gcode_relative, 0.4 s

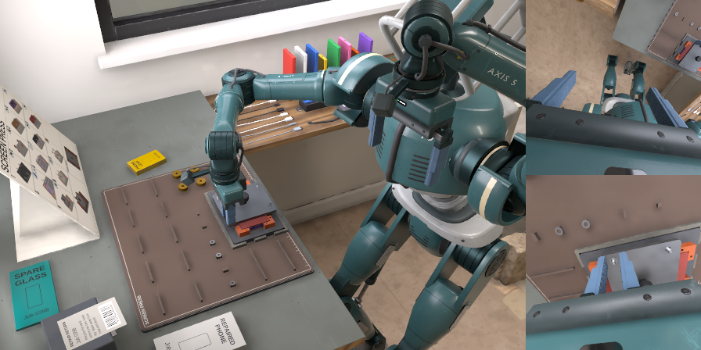R 451 -216 57, -1 0 -100, -18 -98 0, 20. L 347 177 436, 0 0 -100, 0 -100 0, 110. Base. Camera 879 600 936, -42 -65 -64, -83 55 -2

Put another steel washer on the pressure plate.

T1 G91 G1 X24.3 Y7.7 Z27.6
